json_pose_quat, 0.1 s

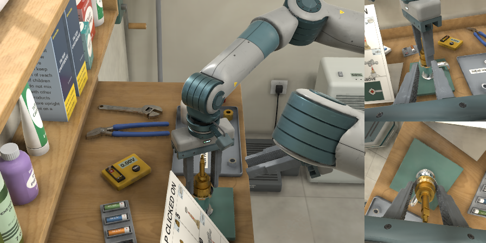R 675 61 948, 0 0 -100, 86 52 -1, 50. L 566 45 1010, 90 14 -42, 16 -99 0, 26. Base. Camera 554 853 1775, 16 -76 -62, -98 -20 -1
{"right": {"position": [0.675, 0.061, 0.948], "rotation": [0.001, -0.491, -0.871, 0.003], "gripper": 0.050}, "left": {"position": [0.566, 0.045, 1.010], "rotation": [0.041, -0.841, -0.067, -0.536], "gripper": 0.026}, "base": [0.000, 0.000, 0.000]}

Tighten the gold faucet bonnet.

{"right": {"position": [0.676, 0.062, 0.947], "rotation": [0.000, -0.202, -0.979, 0.003]}}
